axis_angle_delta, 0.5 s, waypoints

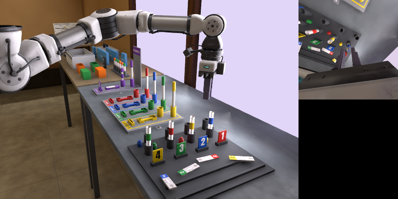R 779 -250 961, -1 1 -100, 91 42 -1, 20. Base. Camera 147 -703 1239, 60 72 -36, 77 -64 -1

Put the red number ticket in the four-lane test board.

position: -0.6 -5.9 -3.5; rotation: 0.01 -0.01 1.00 38.7
